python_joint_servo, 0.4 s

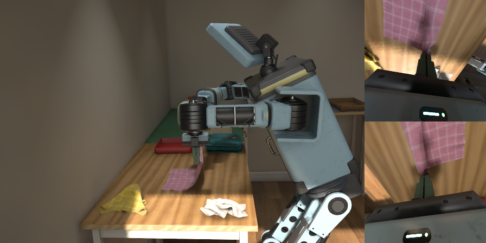R joints 107 59 -90 123 84 -86 -25, 413 -255 918, 1 1 -100, 100 -1 1, 1. L joints 117 14 -100 105 91 -80 0, 411 3 918, 0 0 -100, -100 1 0, 2. Torso joints 432. Base. Camera 278 1466 1430, 12 -97 -22, -99 -11 -6
right.servo_j([1.876, 1.028, -1.571, 2.152, 1.465, -1.508, -0.435])
right.gripper.move(0.001)
left.servo_j([2.044, 0.249, -1.750, 1.841, 1.581, -1.399, 0.004])
left.gripper.move(0.002)
torso.move(0.432)
base.move(0.000, 0.000, 0.000)

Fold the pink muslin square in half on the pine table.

right.servo_j([1.820, 1.071, -1.596, 2.247, 1.397, -1.473, -0.376])
left.servo_j([2.008, 0.249, -1.779, 1.933, 1.520, -1.375, 0.104])
left.gripper.move(0.000)
